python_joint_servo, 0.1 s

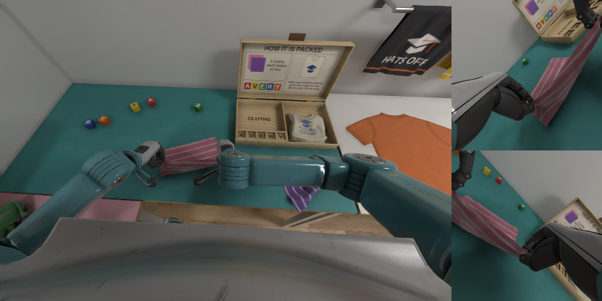R joints 50 14 -89 112 6 -93 84, 370 25 894, 5 1 -100, 99 14 5, 0, tips 15 44 122, 21 56 124, 4 54 124. L joints -9 42 -18 132 10 -67 38, 359 248 884, 5 0 -100, -100 7 -5, 0, tips 16 -43 122, 21 -57 125, 5 -55 123. Torso joints 380. Base. Head 3 60. Camera 111 4 1419, 50 3 -87, 6 -100 0
right.servo_j([0.873, 0.247, -1.546, 1.958, 0.112, -1.620, 1.458])
right.gripper.move(0.000)
right.move_thumb(0.015, 0.044, 0.122)
right.move_index(0.021, 0.056, 0.124)
right.move_middle(0.004, 0.054, 0.124)
left.servo_j([-0.157, 0.732, -0.321, 2.307, 0.174, -1.175, 0.659])
left.gripper.move(0.000)
left.move_thumb(0.016, -0.043, 0.122)
left.move_index(0.021, -0.057, 0.125)
left.move_middle(0.005, -0.055, 0.123)
torso.move(0.380)
base.move(0.000, 0.000, 0.000)
head.move(0.056, 1.048)

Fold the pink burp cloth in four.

right.servo_j([0.915, 0.244, -1.493, 1.978, 0.163, -1.651, 1.419])
right.move_thumb(0.017, 0.052, 0.119)
right.move_index(0.021, 0.048, 0.121)
right.move_middle(0.004, 0.052, 0.123)
left.servo_j([-0.062, 0.745, -0.314, 2.320, 0.255, -1.242, 0.631])
left.move_thumb(0.017, -0.052, 0.118)
left.move_index(0.021, -0.048, 0.121)
left.move_middle(0.005, -0.054, 0.123)
